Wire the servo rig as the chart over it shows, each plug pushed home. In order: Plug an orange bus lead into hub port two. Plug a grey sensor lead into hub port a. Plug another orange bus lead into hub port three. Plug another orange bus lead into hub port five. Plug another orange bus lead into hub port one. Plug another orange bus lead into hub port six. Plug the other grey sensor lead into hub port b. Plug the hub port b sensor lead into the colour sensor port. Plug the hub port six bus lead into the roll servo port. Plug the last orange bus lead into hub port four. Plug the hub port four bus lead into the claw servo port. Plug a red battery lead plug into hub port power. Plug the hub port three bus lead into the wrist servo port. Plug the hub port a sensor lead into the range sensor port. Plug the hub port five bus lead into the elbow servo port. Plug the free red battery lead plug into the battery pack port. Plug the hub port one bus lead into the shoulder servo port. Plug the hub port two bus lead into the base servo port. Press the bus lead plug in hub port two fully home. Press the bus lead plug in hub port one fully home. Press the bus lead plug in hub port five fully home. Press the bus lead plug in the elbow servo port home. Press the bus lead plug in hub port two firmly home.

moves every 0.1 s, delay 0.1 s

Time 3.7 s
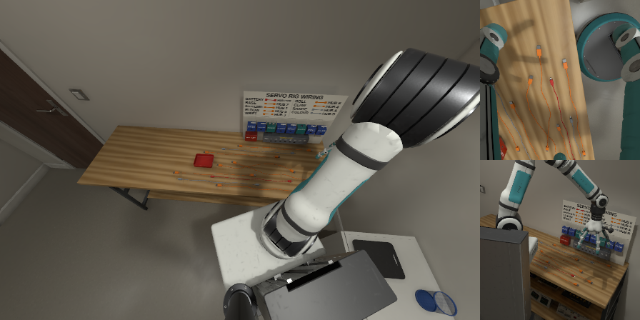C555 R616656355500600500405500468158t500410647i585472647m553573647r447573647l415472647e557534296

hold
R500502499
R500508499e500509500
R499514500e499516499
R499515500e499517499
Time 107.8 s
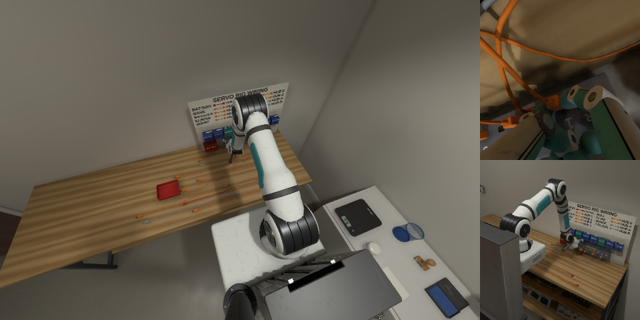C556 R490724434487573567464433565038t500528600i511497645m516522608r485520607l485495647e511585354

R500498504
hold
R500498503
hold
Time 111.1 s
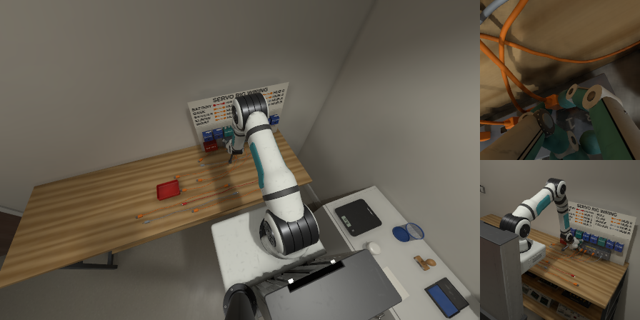C555 R490725433487574566466434567038t500528600i510496645m516522608r485520607l484494647e511584354

hold
R500499501
R501499499500500501500
R502501497499500503500
R503503496498501504500
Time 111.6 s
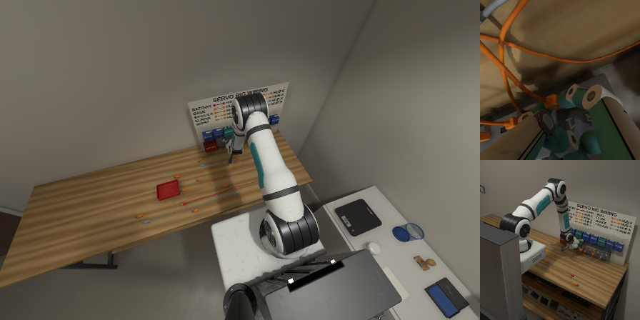C556 R490724433487574566466434567038t500528600i510496645m516522608r485520607l484494647e511584353

R504504495498501506500
R505505494497501507500
R505505495497501506500
R503503496498501505500
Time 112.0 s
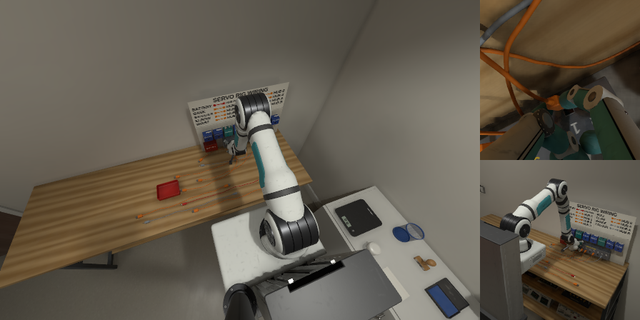C556 R491726431482575564472434570038t500528600i511497645m516522608r485520607l484496647e514585354

R502501498
R502500499499500501500
hold
hold
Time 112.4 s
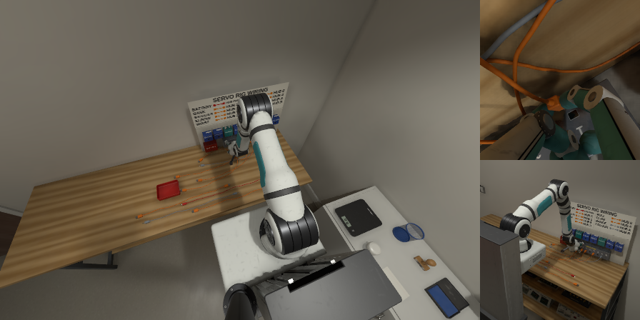C556 R491728430479575562475434571038t500528600i511498645m516522608r485520607l485496647e515585355

hold
hold
R500498499501500499500
R500497500501500498500
R500495501502500496500
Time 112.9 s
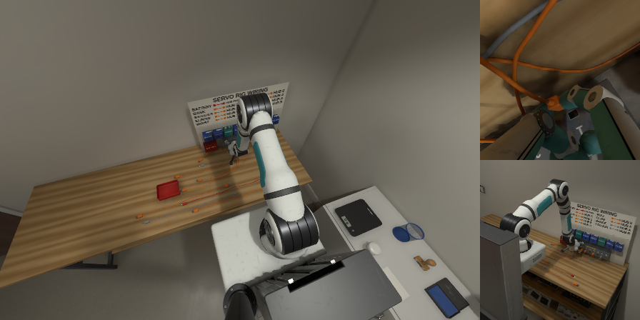C556 R491727430480575563474434571038t500528600i511498645m516522608r485520607l485496647e515585355

R500493501502500494500
R499493501502500494500
R499494502502500495500
R499496504502500497500
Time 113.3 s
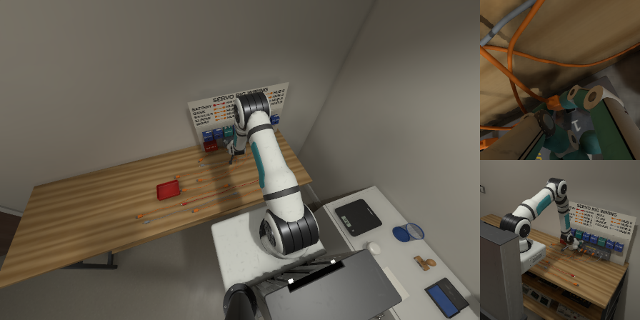C556 R491725431485575564469435569038t500528600i511497645m516522608r485520607l485496647e513584353

R499497505502500498500
R500498505
R500499504501500500500
hold
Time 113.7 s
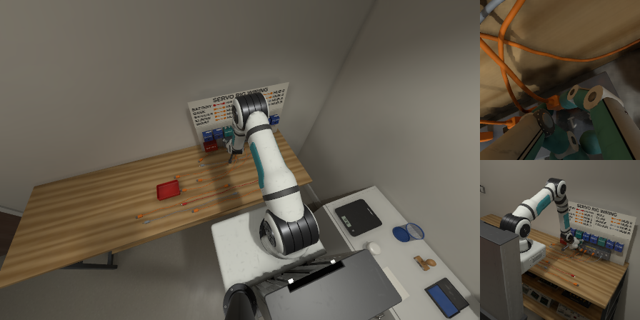C556 R491724433487574566467434568038t500528600i511497645m516522608r485520607l485496647e511584353

R500499502
hold
hold
hold
R500499502501500501500
